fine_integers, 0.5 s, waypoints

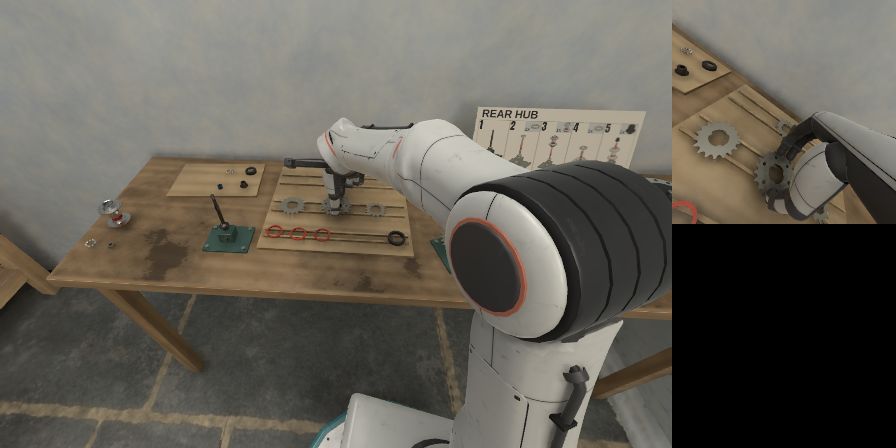R 623 333 49, 1 1 -100, 98 18 1, 61, tips 22 25 177, 33 105 178, 9 109 178, -14 61 80, -31 59 73. Base. Camera 19 178 604, 67 17 -73, 25 -97 0
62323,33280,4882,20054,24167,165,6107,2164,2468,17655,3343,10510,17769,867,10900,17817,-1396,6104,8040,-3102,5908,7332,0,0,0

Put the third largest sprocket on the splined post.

60875,26587,9943,20275,24030,67,4656,2268,4464,17342,3255,9723,17655,874,9710,17512,-1409,6132,7989,-3102,5908,7231,0,-8,0
